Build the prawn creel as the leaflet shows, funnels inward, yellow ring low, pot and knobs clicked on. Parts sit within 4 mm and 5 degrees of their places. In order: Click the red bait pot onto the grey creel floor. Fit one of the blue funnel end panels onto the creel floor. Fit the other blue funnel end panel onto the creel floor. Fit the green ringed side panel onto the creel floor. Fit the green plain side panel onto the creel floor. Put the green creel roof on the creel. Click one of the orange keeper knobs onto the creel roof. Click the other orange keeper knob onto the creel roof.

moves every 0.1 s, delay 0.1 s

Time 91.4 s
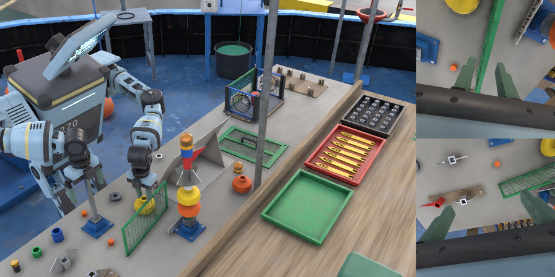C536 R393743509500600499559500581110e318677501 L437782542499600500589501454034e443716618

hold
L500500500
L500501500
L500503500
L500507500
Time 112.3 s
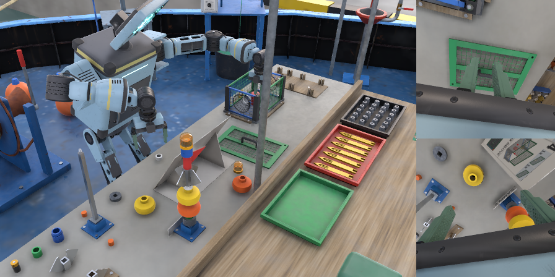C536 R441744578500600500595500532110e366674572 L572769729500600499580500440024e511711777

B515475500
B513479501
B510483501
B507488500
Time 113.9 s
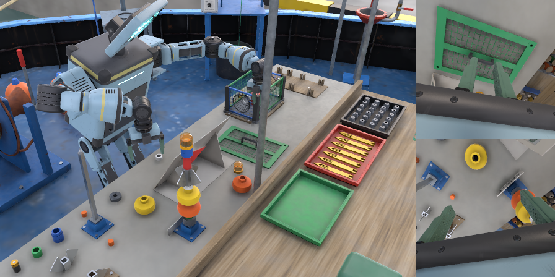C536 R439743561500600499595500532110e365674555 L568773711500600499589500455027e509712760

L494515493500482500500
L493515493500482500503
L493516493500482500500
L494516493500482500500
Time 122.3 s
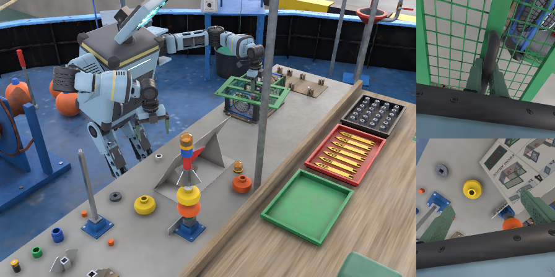C536 R442743597500600499595500532110e367674591 L565763734500600499544501590013e514709793

L506497532500481500500
L506498532501482500500
L506498532501482500500
L506499531500482500500
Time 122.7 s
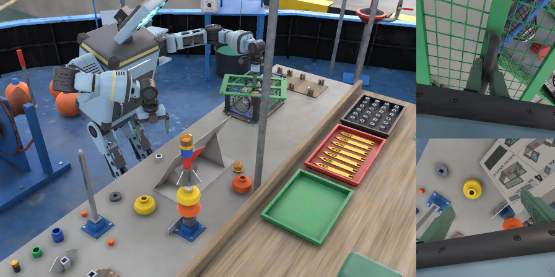C536 R442743597500600499595500532110e367674591 L568762749500600499514501599013e511709801

L506499531500481500500
L505500532500481500500
L505501532500482499500
L506502531501482499500e493498511
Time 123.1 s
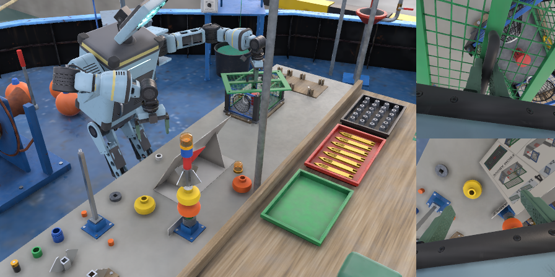C536 R442743597500600499595500532110e367674591 L571762763500600499486501599013e508710807

L506502531501482500500e494497509
L506502531500482500500
L506504532500481500500
L506503531500481500500
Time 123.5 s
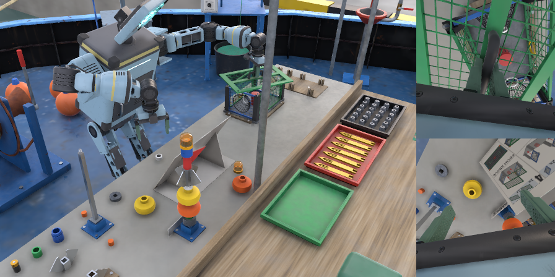C536 R442744597500600500595500532110e367674591 L574763777500600500459500591013e505710812

L506504532500482500500
L506505531500482500500
L505506530501482500500
L505506528501483500500
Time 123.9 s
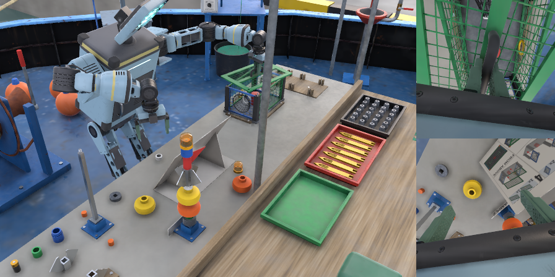C536 R442743597500600499595500532110e367674591 L576765789500600500438500578013e503711814

L504504523500487500500
L503503516500491500500
L501501508
L500500502
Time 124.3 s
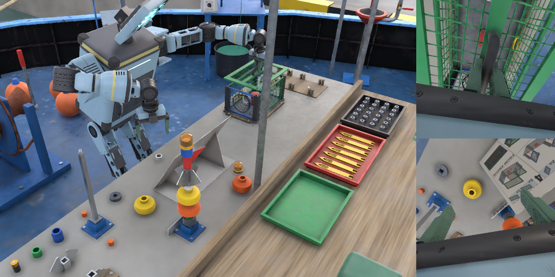C536 R442743597500600499595500532110e367674591 L578768800500600500421500561013e503711815

L500499500500500500500
hold
L500500500
L500505499500499499500
L499510499499499499500
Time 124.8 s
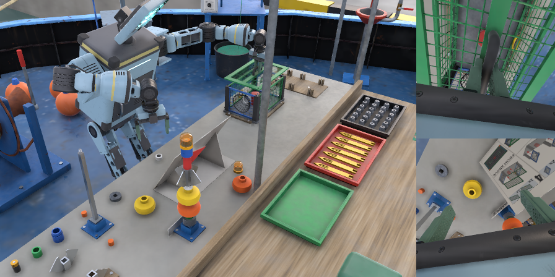C536 R442743597500600499595500532110e367674591 L578768801500600500420500560013e503711815

L499512500
L499511500
L500509499
L500508499
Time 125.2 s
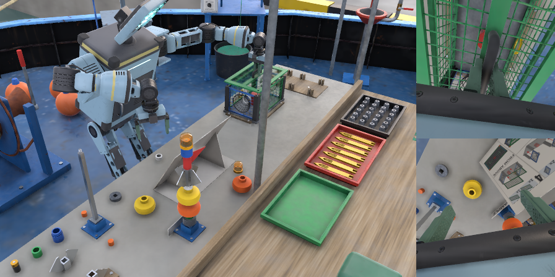C536 R442743597500600499595500532110e367674591 L578773801501600499420501560013e502713815

L500509500
L500509500
L500509500
L499509500
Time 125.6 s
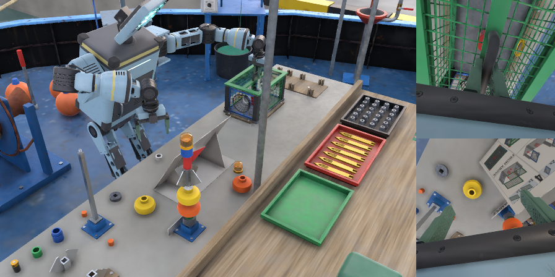C536 R442743597500600499595500532110e367674591 L578777801501600500420501560013e503714815

hold
L500501500
L500500500
hold
L500501500500500500520
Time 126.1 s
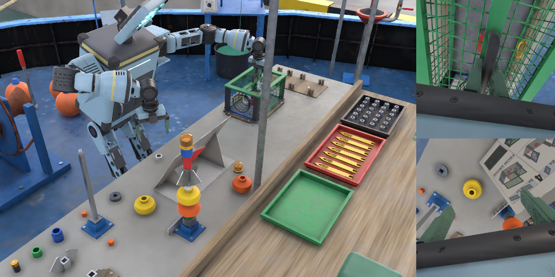C536 R442743597500600499595500532110e367674591 L578779801501600499420501560013e503714815

L500500500
hold
hold
hold
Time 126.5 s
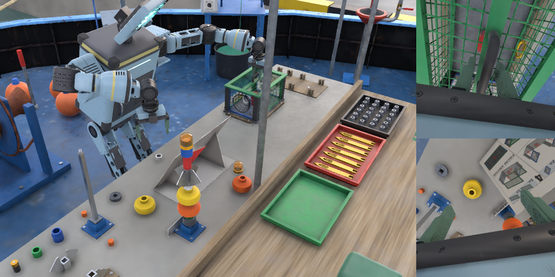C536 R442743597500600499595500532110e367674591 L578779801501600499420501560033e503714815

L500488500
L500476500
L500467499
L497466496
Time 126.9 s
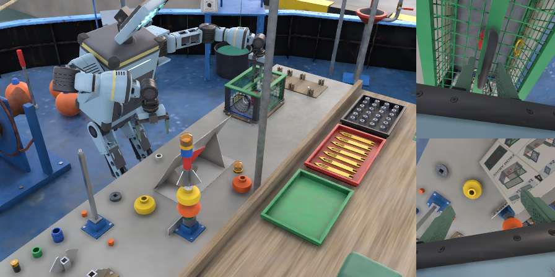C536 R442743597500600499595500532110e367674591 L578773801501600499420501560033e502713815

L491475487
L483489478
L477499470
L474504466
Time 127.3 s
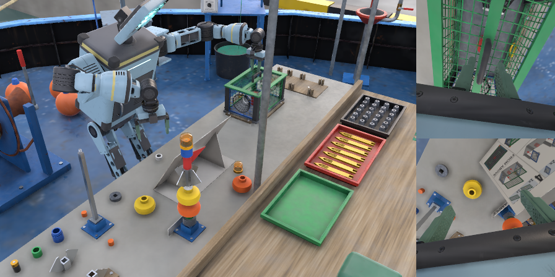C536 R442744597500600499595500532110e367674591 L573764794501600500420501560033e500711818

L477505471
L483504479
L492502489
L498501496
